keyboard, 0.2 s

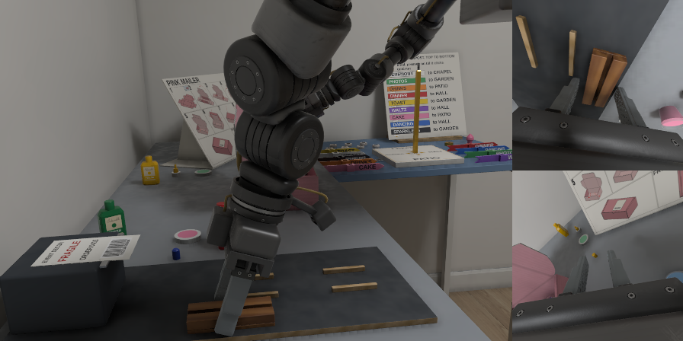R 66 170 1247, -88 47 7, 25 34 91, 32. L -50 278 456, -34 94 -3, 10 0 -100, 58. Base. Camera 305, -1 25 97, 100 5 0

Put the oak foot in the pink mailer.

L> x4
